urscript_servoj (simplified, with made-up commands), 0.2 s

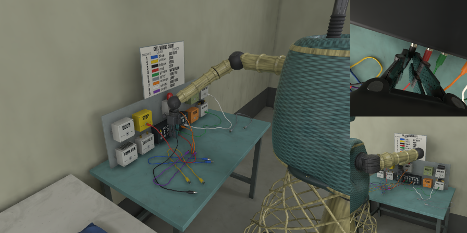R joints 91 24 60 83 -89 -59 59, 830 -69 61, 6 0 -100, 1 -100 0, 14. Torso joints 747. Base. Camera -26 971 775, 58 -71 -40, -79 -61 -3
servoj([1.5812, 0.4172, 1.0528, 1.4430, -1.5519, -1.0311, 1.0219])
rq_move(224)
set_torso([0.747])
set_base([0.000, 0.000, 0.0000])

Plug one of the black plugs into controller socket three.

servoj([1.5815, 0.4153, 1.0533, 1.4344, -1.5565, -1.0262, 1.0187])
rq_move(255)
set_torso([0.749])
set_base([0.000, 0.000, -0.0001])
